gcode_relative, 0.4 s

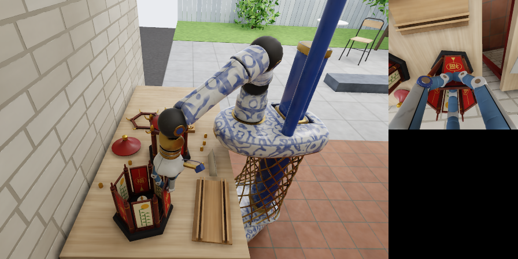R 470 365 199, 8 -4 -100, 78 63 4, 2, tips 0 -8 145, 6 2 145, -12 6 147. Base. Camera 485 822 765, -16 -79 -60, -99 17 4

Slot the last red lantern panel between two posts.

G91 G1 X14.1 Y-11.2 Z-19.3 A1.9 B-1.2 C-3.2 S0.0
